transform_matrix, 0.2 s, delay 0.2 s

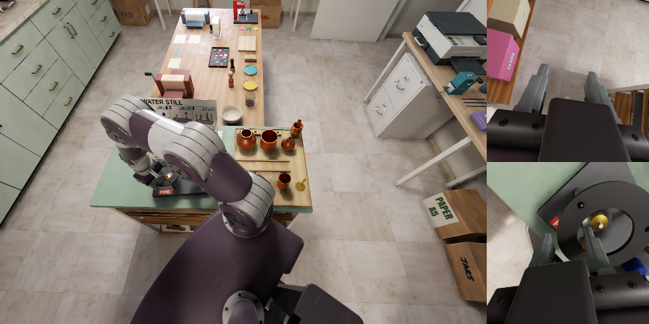R 481 -143 95, 0 0 -100, 16 -99 0, 42. L 355 394 244, 58 40 -71, 58 -82 1, 52. Base. Head -55 60. Camera -19 -54 877, 28 -41 -86, -82 -57 0
right matrix: 0.987 0.158 -0.004 0.481 0.158 -0.987 0.001 -0.143 -0.003 -0.001 -1.000 0.095; gripper: 0.042
left matrix: 0.581 0.575 0.576 0.355 0.415 -0.818 0.398 0.394 0.700 0.008 -0.714 0.244; gripper: 0.052
base: 0.000 0.000 0.000
head: -0.968 1.044

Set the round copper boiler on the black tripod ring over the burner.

right matrix: 0.994 0.106 -0.004 0.472 0.106 -0.994 0.000 -0.164 -0.004 -0.001 -1.000 0.133
left matrix: 0.581 0.575 0.576 0.355 0.414 -0.818 0.399 0.394 0.701 0.007 -0.713 0.244
